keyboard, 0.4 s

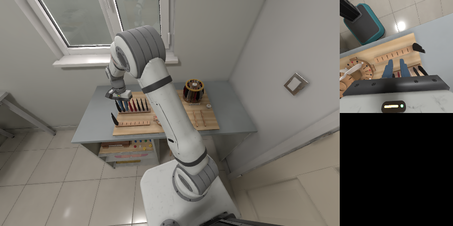R -277 566 485, -3 98 -18, -98 0 17, 19. Base. Head -20 52. Camera 760, 0 78 62, 100 0 0

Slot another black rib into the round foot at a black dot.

> a79 f8 s5 q11
